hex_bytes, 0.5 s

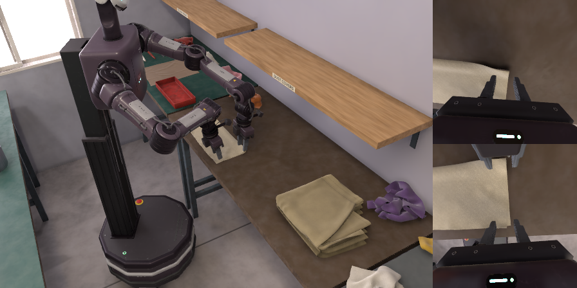R -72 1130 1457, 15 98 13, 46 5 -89, 38. L 43 1133 1511, -7 100 3, 45 6 -89, 38. Base. Camera 1176, -4 59 80, 100 7 0

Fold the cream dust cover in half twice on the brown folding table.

7E08068B2800800800A6E7F67F58A6800800800A7C800800800
